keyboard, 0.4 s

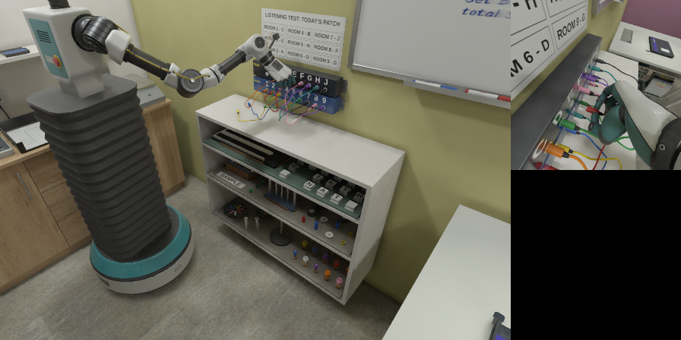R 123 512 1337, 23 90 37, 73 9 -67, 0, tips 18 35 106, 19 56 108, 6 46 62, -10 44 55, -22 42 50. Base. Camera 1549, -2 58 81, 100 3 0

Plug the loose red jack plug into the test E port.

> d2 k1 x1 middle 0 -1 1
